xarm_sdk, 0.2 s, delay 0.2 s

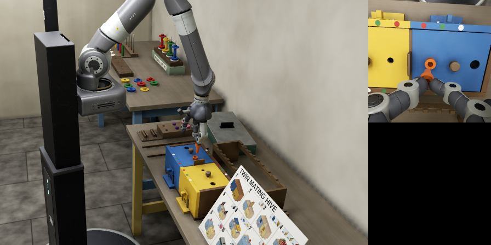R 424 -221 239, 0 0 -100, 17 99 0, 1, tips 0 -15 176, 30 95 176, 0 9 178, -30 95 176. Base. Camera -470 -1529 1083, 48 76 -44, 86 -50 6
arm.set_servo_cartesian([424.1, -221.1, 239.3, 179.7, 0.0, 170.3])
arm.set_gripper_position(4)
arm.move_thumb(0.0, -14.7, 175.9)
arm.move_index(30.3, 95.0, 176.0)
arm.move_middle(0.0, 9.3, 178.2)
arm.move_ring(-30.3, 94.9, 176.4)
base.move(0.0, 0.0, 0.0)

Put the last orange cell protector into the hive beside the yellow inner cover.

arm.set_servo_cartesian([405.8, -299.1, 224.8, 180.0, 0.0, 170.2])
arm.set_gripper_position(0)
arm.move_thumb(0.0, -0.7, 169.9)
arm.move_index(30.3, 94.8, 176.0)
arm.move_middle(0.0, -12.5, 167.3)
